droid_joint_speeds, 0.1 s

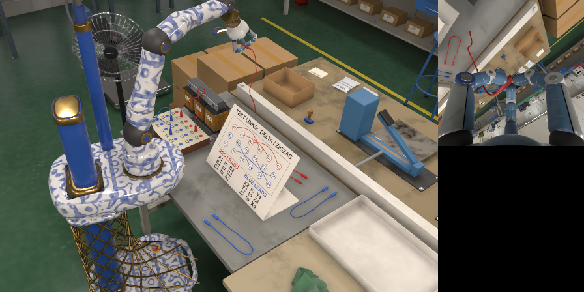R joints -24 14 3 76 -1 59 -8, 567 258 486, 46 24 -86, 69 51 51, 11, tips 0 -16 132, 12 6 131, -10 6 132. Torso joints 585. Base. Camera -45 -1282 1359, 23 72 -65, 95 -30 1

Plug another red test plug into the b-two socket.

[-0.08, -0.14, 0.01, 0.00, -0.11, -0.10, 0.11, 1.00, 0.000, 0.000, 0.000, 0.000, 0.000, 0.000, 0.000, 0.000, 0.000, 0.000, 0.000, 0.000, 0.00]
